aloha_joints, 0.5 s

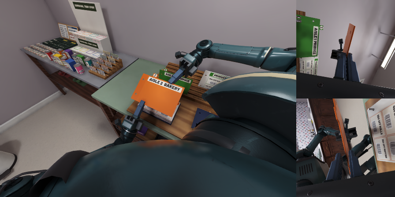R joints 79 97 -88 104 152 -81 -17, 321 -337 221, -3 88 -47, 21 -45 -87, 16. L joints 47 8 -105 89 76 55 -125, 344 -193 149, 37 -79 50, -21 45 87, 2. Torso joints 389. Base. Head -35 49. Camera 93 -45 514, 54 -38 -75, -58 -81 0
[0.815, 0.141, -1.833, 1.550, 1.330, 0.953, -2.176, 0.01, 1.371, 1.698, -1.539, 1.823, 2.654, -1.407, -0.299, 0.14, 0.389, 0.000, 0.000, 0.000, -0.619, 0.852]

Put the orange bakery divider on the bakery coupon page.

[0.809, 0.139, -1.827, 1.548, 1.361, 0.907, -2.200, 0.00, 1.418, 1.525, -1.432, 1.614, 2.498, -1.539, -0.211, 0.14, 0.389, 0.000, 0.000, 0.000, -0.618, 0.851]
